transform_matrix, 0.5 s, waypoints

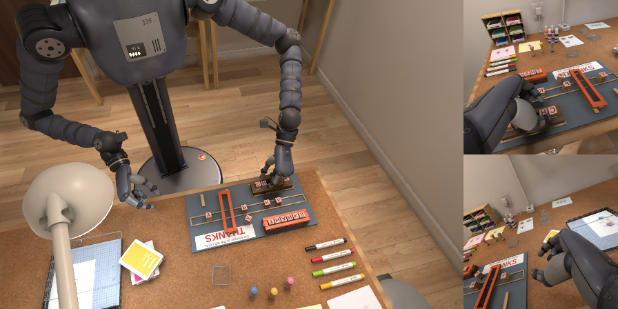R 439 -149 125, 54 61 -57, 75 -66 0, 15, tips 15 26 124, 15 67 125, 6 43 74, -10 40 66, -21 39 60. L 522 203 70, -9 -49 -87, -98 21 -2, 15, tips 15 -25 124, 16 -67 125, 6 -44 67, -10 -40 60, -22 -40 54. Base. Camera 864 -123 811, -53 30 -79, 49 87 0
right matrix: 0.379 0.750 0.542 0.439 0.432 -0.661 0.613 -0.149 0.818 0.002 -0.575 0.125; gripper: 0.015; thumb: 0.015 0.026 0.124; index: 0.015 0.067 0.125; middle: 0.006 0.043 0.074; ring: -0.010 0.040 0.066; little: -0.021 0.039 0.060
left matrix: -0.197 -0.976 -0.087 0.522 -0.845 0.214 -0.489 0.203 0.496 -0.023 -0.868 0.070; gripper: 0.015; thumb: 0.015 -0.025 0.124; index: 0.016 -0.067 0.125; middle: 0.006 -0.044 0.067; ring: -0.010 -0.040 0.060; little: -0.022 -0.040 0.054
base: 0.000 0.000 0.000

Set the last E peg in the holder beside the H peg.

right matrix: 0.379 0.750 0.542 0.439 0.432 -0.661 0.613 -0.149 0.818 0.002 -0.575 0.124; gripper: 0.014; index: 0.015 0.068 0.125; little: -0.021 0.040 0.059
left matrix: 0.298 -0.938 0.178 0.570 -0.813 -0.347 -0.468 0.127 0.501 -0.006 -0.865 0.064; thumb: 0.015 -0.026 0.125; index: 0.015 -0.067 0.125; middle: 0.007 -0.045 0.073; ring: -0.010 -0.040 0.065; little: -0.022 -0.039 0.060
